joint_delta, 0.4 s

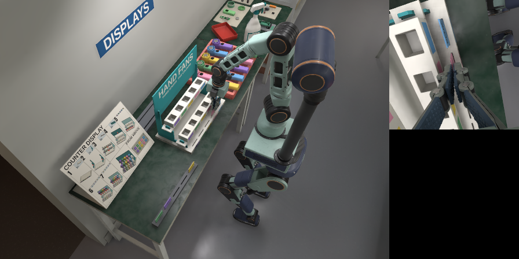R joints -28 4 -34 139 4 34 82, 339 -26 86, 5 0 -100, -100 3 -5, 2. Torso joints 292. Base. Camera -27 914 1266, 27 -52 -81, -89 -46 0

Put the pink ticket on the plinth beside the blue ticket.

R507526508500528485474498 B500500500
